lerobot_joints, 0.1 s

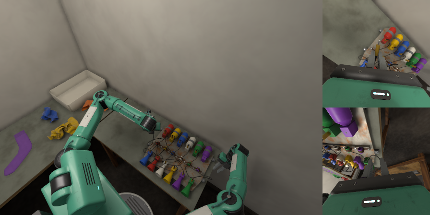R joints 96 28 -125 48 -45 96 -1, 682 -309 106, -48 21 -85, 15 -94 -31, 22. L joints 96 36 -87 118 72 -102 -61, 557 147 242, 38 21 -90, 63 -77 8, 10. Torso joints 628. Base. Camera 154 -285 1145, 48 44 -76, 69 -73 1
{"right_j1.pos": 96.1, "right_j2.pos": 27.6, "right_j3.pos": -124.8, "right_j4.pos": 48.0, "right_j5.pos": -44.7, "right_j6.pos": 96.3, "right_j7.pos": -1.4, "right_grip.pos": 20, "left_j1.pos": 95.5, "left_j2.pos": 35.7, "left_j3.pos": -86.9, "left_j4.pos": 118.0, "left_j5.pos": 72.3, "left_j6.pos": -102.5, "left_j7.pos": -60.6, "left_grip.pos": 9, "t1.pos": 627.7, "forward.pos": 0.0, "left.pos": 0.0, "turn_left.pos": 0.0}

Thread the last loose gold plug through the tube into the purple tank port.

{"right_j1.pos": 96.3, "right_j2.pos": 27.6, "right_j3.pos": -124.8, "right_j4.pos": 48.1, "right_j5.pos": -44.7, "right_j6.pos": 96.4, "right_j7.pos": -1.4, "right_grip.pos": 20, "left_j1.pos": 101.2, "left_j2.pos": 30.8, "left_j3.pos": -86.6, "left_j4.pos": 115.5, "left_j5.pos": 77.8, "left_j6.pos": -100.6, "left_j7.pos": -61.1, "left_grip.pos": 0, "t1.pos": 624.1, "forward.pos": 0.0, "left.pos": 0.0, "turn_left.pos": 0.0}
